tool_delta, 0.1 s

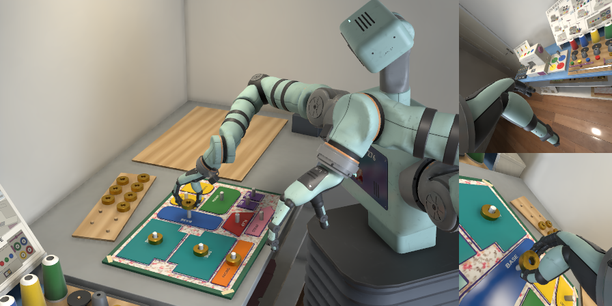R -116 823 1346, -1 100 0, -96 -1 27, 34, tips 13 15 104, 21 62 105, 6 61 105. L 108 492 715, 1 100 0, 87 0 49, 81, tips 13 10 103, 18 -89 104, 3 -90 105. Base. Camera 885, 0 44 90, 100 0 0

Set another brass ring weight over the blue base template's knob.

R500499501501500500485t501510498i499495499m500495498 L500500500500500500500 B500500500
